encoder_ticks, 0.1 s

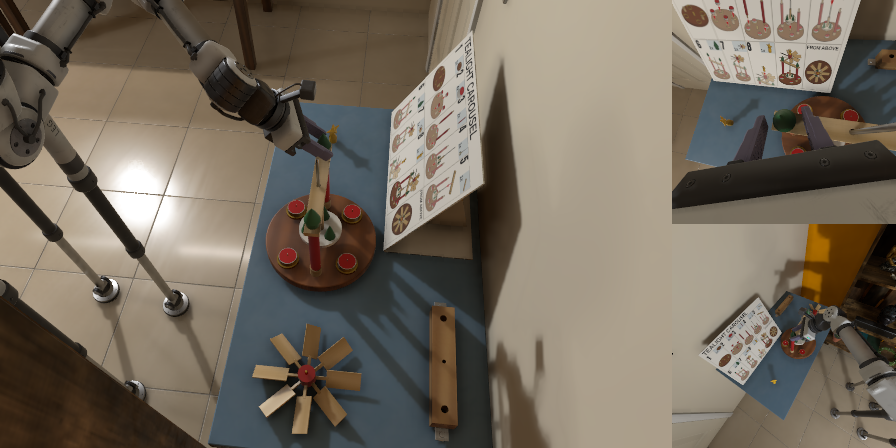R joints -89 106 91 128 -62 -67 100, 709 227 227, 57 31 -76, 50 -87 1, 46. Torso joints 678. Base. Camera 909 -384 940, -15 52 -84, 96 27 0
1031,3251,3083,3504,1344,1288,3191,46,678,0,0,2048

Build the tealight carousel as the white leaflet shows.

1006,3274,3036,3536,1306,1279,3204,46,678,0,0,2048
